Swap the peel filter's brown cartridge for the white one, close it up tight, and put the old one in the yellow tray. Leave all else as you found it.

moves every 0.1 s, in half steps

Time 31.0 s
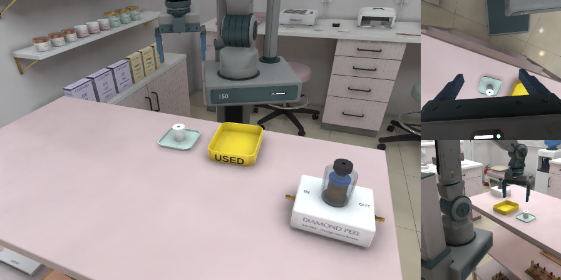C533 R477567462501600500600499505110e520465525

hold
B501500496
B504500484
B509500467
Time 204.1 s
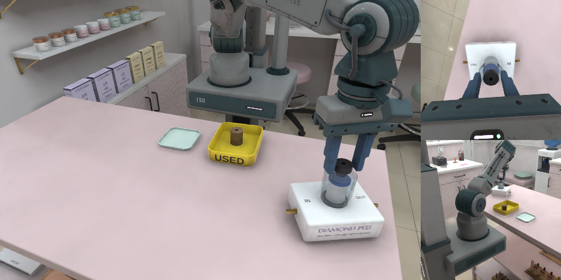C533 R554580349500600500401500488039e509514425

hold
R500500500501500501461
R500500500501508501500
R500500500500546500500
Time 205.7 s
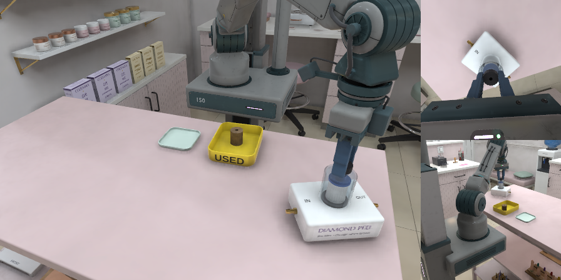C533 R554580349500600500570500571028e520508429

R500502500500616500500
R500502500500616500500
R500502500500616500500
R500502500500616500500
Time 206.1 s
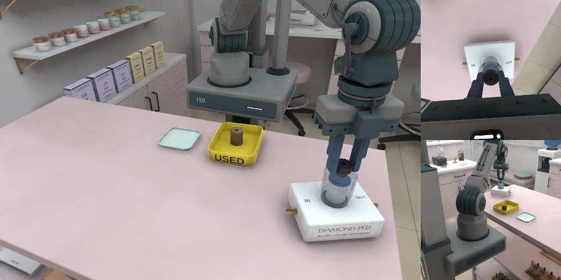C533 R554580349500600500600500497028e525507430

R500502500500616500500
R500502500500618500500
R500502500500618500500
R500502500500616500500
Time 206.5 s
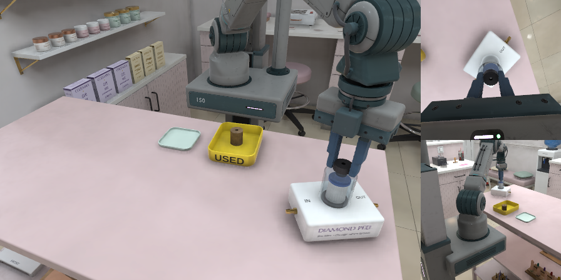C533 R554580349500600500565500424028e529506432

R500502500500616500500
R500502500500616500500
R500502500500616500500
R500504500500616500500
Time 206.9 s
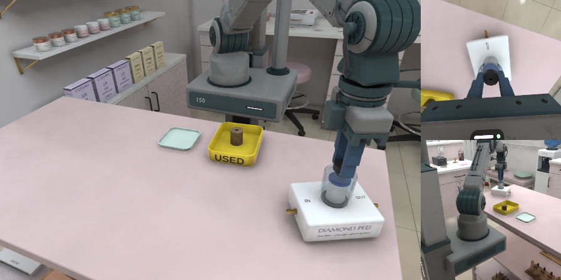C533 R554580349500600500488500401028e534506433

R500504500500616500500e515502502
R500504500500616500500
R500504500500608500500
R499504501500570500500
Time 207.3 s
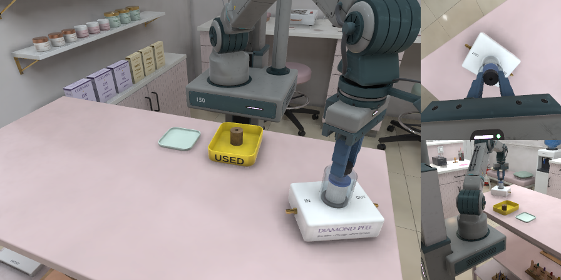C533 R554580349500600500422500437028e538507433

R500504500500528500500
hold
hold
R500500500500500500500
hold
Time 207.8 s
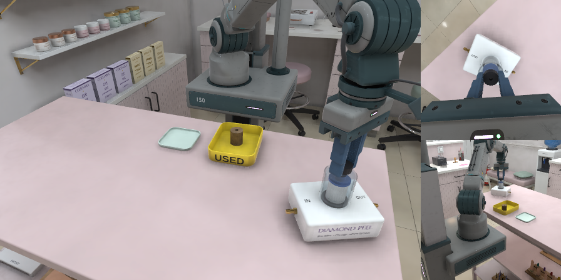C533 R554580349500600500418500442028e538507433

hold
hold
R500500500500498500514
R500500500500500500511
R500500500500500500500
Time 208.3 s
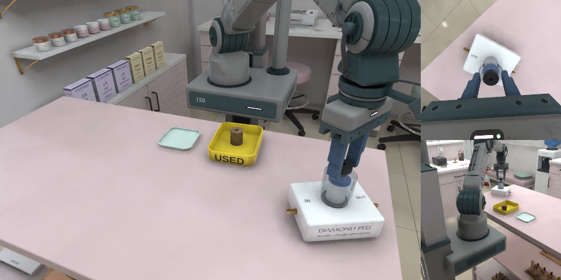C533 R554580349500600500419500442041e538507433

hold
R500500500500496500500
R500500500500462500500
R499502501500418500500
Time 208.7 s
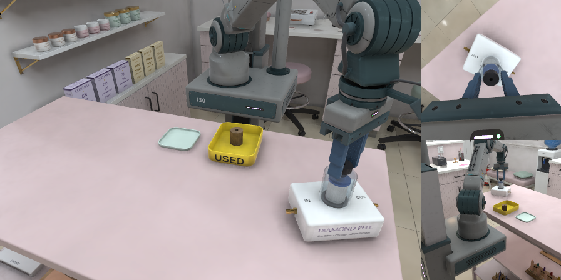C533 R554581349500600500424500435039e538507433

R499500501500392500500
R499500501500384500500
R500500500500384500500
R500500500500384500500
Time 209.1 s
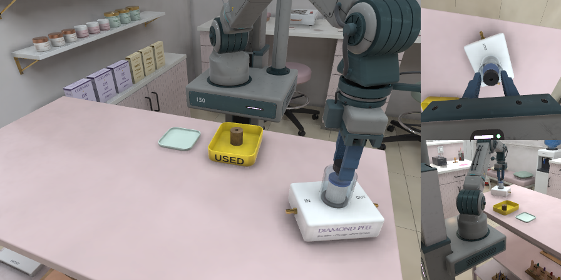C533 R554581349500600500494500400039e534506433

R500500500500384500500
R500500500501384499500
R500500500501384499500
R499500499500384500500
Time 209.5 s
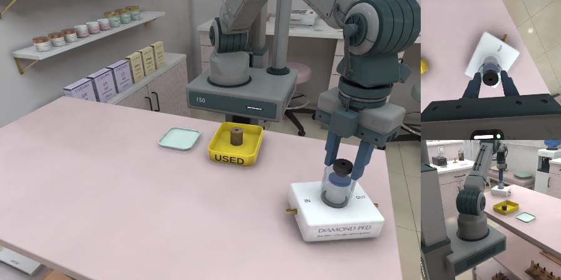C533 R554581349500600500569500428039e529506431

R499500501500384500500
R499500501500384500500
R500500500500384500500
R501498501500384500500
